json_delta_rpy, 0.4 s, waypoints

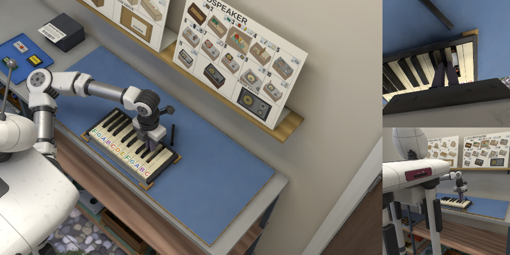R 613 -84 59, 0 -8 -100, 1 -100 8, 9. Base. Camera -78 -715 1480, 48 33 -81, 65 -76 7

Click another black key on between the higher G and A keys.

{"arm": {"position": {"x": 0.0, "y": 0.0, "z": -1.0}, "grip": 0.22}, "base": {"forward": 0.1, "left": 0.1, "turn_left": 0.0}}
